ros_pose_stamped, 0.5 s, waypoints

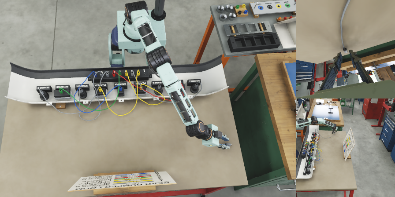R 675 427 30, 9 70 -71, -99 13 1, 31. Base. Camera 1014 -67 1397, -41 7 -91, 7 100 5
pose: {position: {x: 0.6752, y: 0.4265, z: 0.0303}, orientation: {x: -0.609, y: 0.695, z: 0.254, w: 0.284}}
gripper: {position: 0.0307}
base: {forward: 0.0000, left: 0.0000, turn_left: 0.000}

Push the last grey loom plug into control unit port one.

pose: {position: {x: 0.6754, y: 0.4277, z: 0.0278}, orientation: {x: -0.610, y: 0.694, z: 0.252, w: 0.286}}
